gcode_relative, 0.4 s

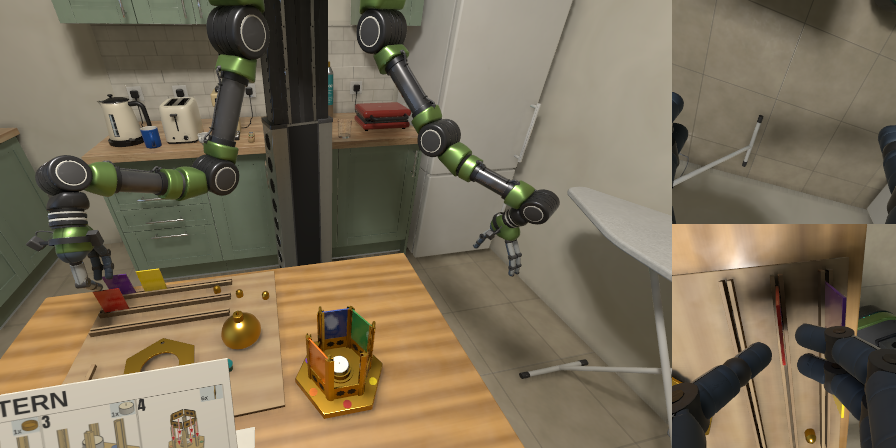R 344 -659 985, -8 2 -100, -97 25 9, 16, tips 0 -17 145, 12 16 146, -12 16 147. L 568 399 839, 0 0 -100, -100 0 0, 126, tips 0 75 145, 12 -74 147, -12 -74 147. Base. Camera 1056 -428 1484, -75 38 -54, 45 89 1

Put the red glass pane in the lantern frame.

T1 G91 G1 X-0.3 Y1.6 Z-44.3 A0.7 B1.4 C0.0 S16.2
